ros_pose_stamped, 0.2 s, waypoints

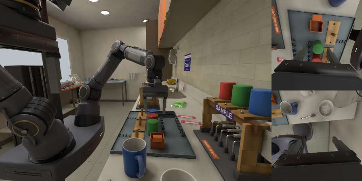R 260 -385 304, 0 0 -100, 0 -100 0, 110. L 477 7 138, -1 0 -100, -100 -1 1, 72. Base. Camera 470 -573 341, -14 97 -18, 99 13 -3
right_pose: {position: {x: 0.2604, y: -0.3849, z: 0.3037}, orientation: {x: 1.000, y: 0.000, z: -0.001, w: 0.000}}
right_gripper: {position: 0.1100}
left_pose: {position: {x: 0.4768, y: 0.0068, z: 0.1376}, orientation: {x: 0.710, y: -0.704, z: -0.004, w: 0.002}}
left_gripper: {position: 0.0716}
base: {forward: 0.0000, left: 0.0000, turn_left: 0.000}

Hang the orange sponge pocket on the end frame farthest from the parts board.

right_pose: {position: {x: 0.2601, y: -0.3844, z: 0.3038}, orientation: {x: 1.000, y: 0.000, z: 0.000, w: 0.000}}
left_pose: {position: {x: 0.4822, y: -0.0464, z: 0.1209}, orientation: {x: 0.707, y: -0.708, z: -0.002, w: 0.001}}
base: {forward: 0.0000, left: -0.0001, turn_left: 0.000}
